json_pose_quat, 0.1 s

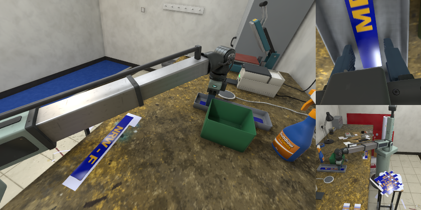R 153 -967 1022, -4 -4 -100, -71 71 0, 48. Camera -271 -502 1385, 74 -34 -58, -36 -93 10
{"arm": {"position": [0.153, -0.967, 1.022], "rotation": [0.024, 0.384, -0.923, 0.010], "gripper": 0.048}}

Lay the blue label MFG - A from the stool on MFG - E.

{"arm": {"position": [0.154, -0.967, 1.030], "rotation": [0.040, 0.384, -0.922, 0.019]}}
